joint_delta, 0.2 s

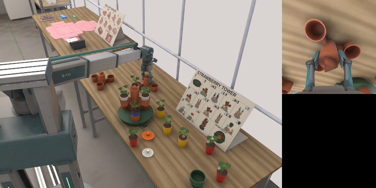R joints 50 77 197 200 0 -77 0, 588 -639 765, 0 0 -100, -77 -64 0, 51. Torso joints 694. Base. Camera -874 -339 1729, 79 -14 -59, -18 -98 -2

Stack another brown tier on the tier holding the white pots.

R500503499499500496503492 B500500500
